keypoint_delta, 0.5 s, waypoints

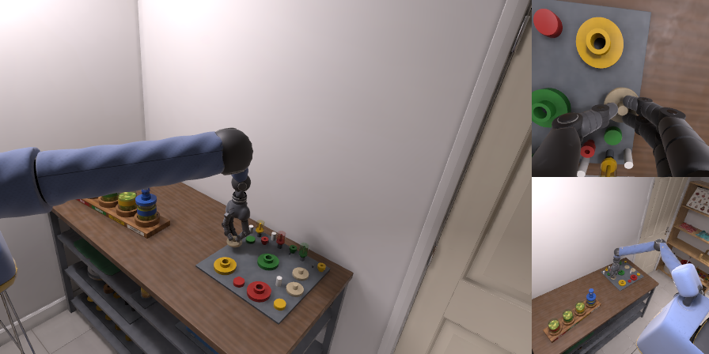R -43 868 1184, -2 100 1, -81 -3 59, 7, tips 0 -15 176, 15 13 178, -15 14 178. Base. Camera 951, 4 44 90, 99 -10 0

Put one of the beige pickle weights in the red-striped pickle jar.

R340396539495499505505499497t500508497i500494498m500494498 B500500500
